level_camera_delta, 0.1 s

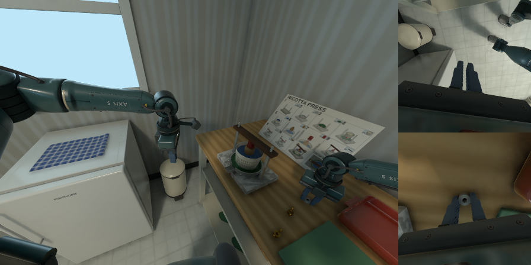R 436 520 288, 0 100 0, 71 0 -71, 23. L -93 349 345, 0 100 1, -1 1 -100, 8. Base. Head 10 34. Camera 1392, 0 56 83, 100 0 0

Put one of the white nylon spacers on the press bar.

R498481501501500501479 L500500501500500500501 B500500500
